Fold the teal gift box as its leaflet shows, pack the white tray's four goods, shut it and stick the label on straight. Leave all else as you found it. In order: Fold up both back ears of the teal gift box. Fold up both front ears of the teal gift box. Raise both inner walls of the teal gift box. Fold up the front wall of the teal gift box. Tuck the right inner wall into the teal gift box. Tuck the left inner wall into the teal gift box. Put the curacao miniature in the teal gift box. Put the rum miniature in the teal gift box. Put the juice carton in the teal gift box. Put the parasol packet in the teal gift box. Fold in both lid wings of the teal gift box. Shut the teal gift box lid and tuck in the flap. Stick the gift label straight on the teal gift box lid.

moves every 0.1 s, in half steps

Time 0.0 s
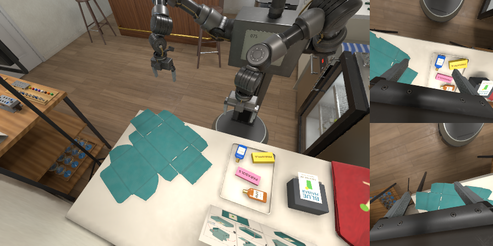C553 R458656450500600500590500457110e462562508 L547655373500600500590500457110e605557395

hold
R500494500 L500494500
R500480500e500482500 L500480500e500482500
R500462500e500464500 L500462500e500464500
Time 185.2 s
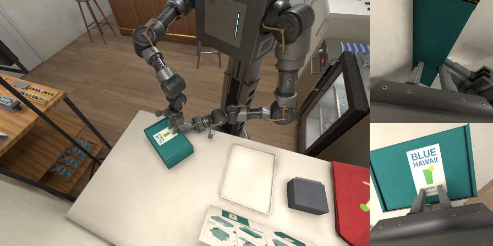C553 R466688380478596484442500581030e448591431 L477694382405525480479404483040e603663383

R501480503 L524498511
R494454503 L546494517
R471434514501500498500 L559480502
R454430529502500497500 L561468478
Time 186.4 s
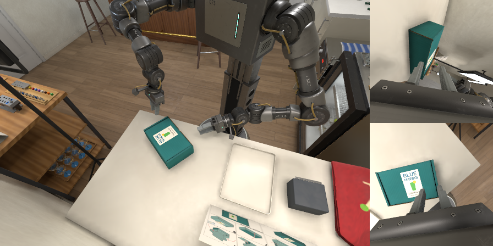C553 R447662392482598487441500581030e428570447 L501681372405525480478404483040e627650371

L500502500
R502500501
hold
R502500501 L501500503
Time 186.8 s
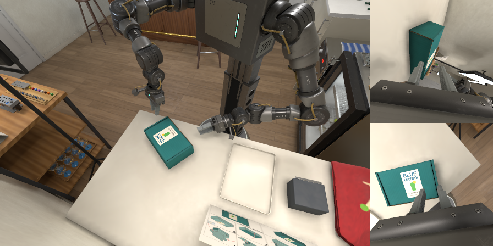C553 R447662392482598487441500581030e428570447 L501681372405525480478404483040e627650371

hold
hold
hold
R501500503
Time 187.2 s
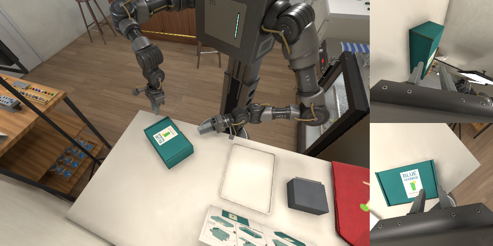C553 R447662392482598487441500581030e428570447 L501681373405525480478404483040e627650371

hold
hold
hold
hold
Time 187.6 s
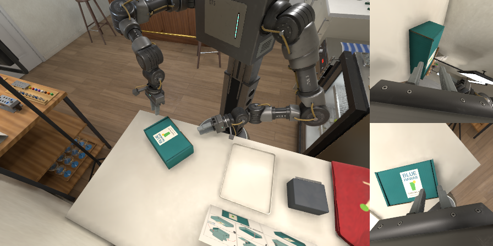C553 R447662393482598487441500581030e428570447 L501681373405525480478404483040e627650371

hold
hold
hold
hold
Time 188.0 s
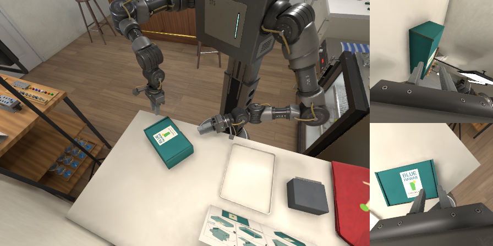C553 R447662393482598487441500581030e428570447 L501681373405525480478404483040e627650371

done
